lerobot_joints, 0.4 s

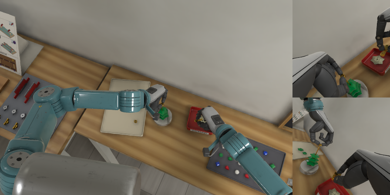R joints 67 51 -87 107 53 -21 35, 490 -93 1021, 11 41 -91, 75 56 34, 0, tips 15 36 124, 17 54 125, 6 45 62. L joints 60 31 -71 111 30 -78 76, 486 59 1025, 2 -21 -98, -100 2 -2, 2, tips 18 -34 106, 18 -58 108, 6 -44 66. Torso joints 415. Base. Camera 68 -161 2038, 37 25 -89, 45 -89 -7
{"right_j1.pos": 67.2, "right_j2.pos": 50.9, "right_j3.pos": -86.7, "right_j4.pos": 106.9, "right_j5.pos": 52.8, "right_j6.pos": -20.8, "right_j7.pos": 35.4, "right_grip.pos": 0, "right_thumb_x.pos": 15.3, "right_thumb_y.pos": 36.5, "right_thumb_z.pos": 124.3, "right_index_x.pos": 17.0, "right_index_y.pos": 53.7, "right_index_z.pos": 124.7, "right_middle_x.pos": 6.2, "right_middle_y.pos": 44.7, "right_middle_z.pos": 62.5, "left_j1.pos": 59.9, "left_j2.pos": 31.0, "left_j3.pos": -70.7, "left_j4.pos": 111.3, "left_j5.pos": 30.5, "left_j6.pos": -78.3, "left_j7.pos": 76.4, "left_grip.pos": 2, "left_thumb_x.pos": 17.5, "left_thumb_y.pos": -34.1, "left_thumb_z.pos": 106.1, "left_index_x.pos": 18.4, "left_index_y.pos": -57.7, "left_index_z.pos": 107.6, "left_middle_x.pos": 6.3, "left_middle_y.pos": -44.0, "left_middle_z.pos": 66.4, "t1.pos": 414.9, "forward.pos": 0.0, "left.pos": 0.0, "turn_left.pos": 0.0}

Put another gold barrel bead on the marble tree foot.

{"right_j1.pos": 67.2, "right_j2.pos": 50.8, "right_j3.pos": -86.7, "right_j4.pos": 106.9, "right_j5.pos": 52.8, "right_j6.pos": -20.8, "right_j7.pos": 35.4, "right_grip.pos": 1, "right_thumb_x.pos": 17.1, "right_thumb_y.pos": 45.7, "right_thumb_z.pos": 121.1, "right_index_x.pos": 18.3, "right_index_y.pos": 44.5, "right_index_z.pos": 121.0, "right_middle_x.pos": 6.2, "right_middle_y.pos": 44.8, "right_middle_z.pos": 62.5, "left_j1.pos": 57.9, "left_j2.pos": 31.0, "left_j3.pos": -71.6, "left_j4.pos": 109.8, "left_j5.pos": 28.3, "left_j6.pos": -75.9, "left_j7.pos": 76.4, "left_grip.pos": 0, "left_thumb_x.pos": 17.7, "left_thumb_y.pos": -36.2, "left_thumb_z.pos": 104.9, "left_index_x.pos": 18.4, "left_index_y.pos": -55.7, "left_index_z.pos": 106.6, "left_middle_x.pos": 6.4, "left_middle_y.pos": -44.1, "left_middle_z.pos": 66.2, "t1.pos": 414.9, "forward.pos": 0.0, "left.pos": 0.0, "turn_left.pos": 0.0}
